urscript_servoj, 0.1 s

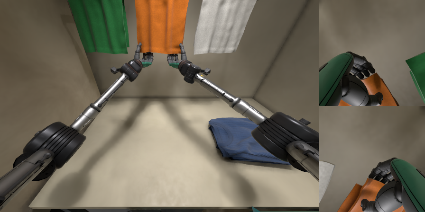R joints 79 23 -61 67 -13 -22 -97, 784 -104 1285, 68 10 72, 67 30 -68, 47, tips 15 17 124, 21 78 125, 4 80 125, -13 81 122, -27 83 109. L joints 71 14 -42 64 -4 -20 -125, 790 91 1288, 68 -11 72, -67 30 68, 45, tips 16 -18 124, 21 -78 125, 4 -79 125, -12 -80 121, -27 -82 110. Torso joints 288. Base. Head 0 30. Camera 127 0 1361, 82 0 -57, 0 -100 0
servoj([1.3761, 0.4077, -1.0628, 1.1779, -0.2253, -0.3882, -1.6846]) # right
rq_move(131) # right
set_thumb([0.015, 0.017, 0.124]) # right
set_index([0.021, 0.078, 0.125]) # right
set_middle([0.004, 0.080, 0.125]) # right
set_ring([-0.013, 0.081, 0.122]) # right
set_little([-0.027, 0.083, 0.109]) # right
servoj([1.2350, 0.2411, -0.7276, 1.1243, -0.0640, -0.3489, -2.1885]) # left
rq_move(135) # left
set_thumb([0.016, -0.018, 0.124]) # left
set_index([0.021, -0.078, 0.125]) # left
set_middle([0.004, -0.079, 0.125]) # left
set_ring([-0.012, -0.080, 0.121]) # left
set_little([-0.027, -0.082, 0.110]) # left
set_torso([0.288])
set_base([0.000, 0.000, 0.0000])
set_head([-0.0011, 0.5213])

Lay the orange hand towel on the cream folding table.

rq_move(140) # right
set_thumb([0.015, 0.018, 0.124]) # right
set_index([0.021, 0.077, 0.125]) # right
set_middle([0.004, 0.077, 0.125]) # right
set_ring([-0.013, 0.076, 0.122]) # right
set_little([-0.028, 0.078, 0.109]) # right
rq_move(142) # left
set_thumb([0.015, -0.021, 0.124]) # left
set_index([0.021, -0.075, 0.125]) # left
set_middle([0.004, -0.078, 0.125]) # left
set_ring([-0.012, -0.075, 0.121]) # left
set_little([-0.027, -0.078, 0.110]) # left
set_base([0.000, 0.000, 0.0001])
